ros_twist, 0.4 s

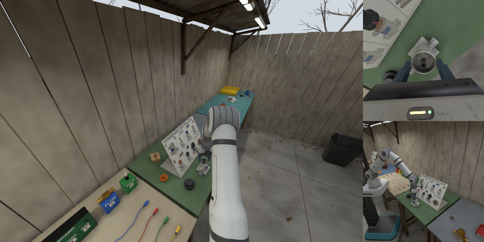R 599 -179 95, 0 0 -100, 0 -100 0, 62. Base. Camera 12 129 795, 84 -20 -51, -23 -97 0

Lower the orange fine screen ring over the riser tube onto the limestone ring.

twist: {linear: {x: -0.012, y: 0.054, z: 0.107}, angular: {x: 0.00, y: 0.00, z: -0.20}}
gripper: {position: 0.062}
cmd_vel: {linear: {x: 0.000, y: 0.000}, angular: {z: 0.000}}
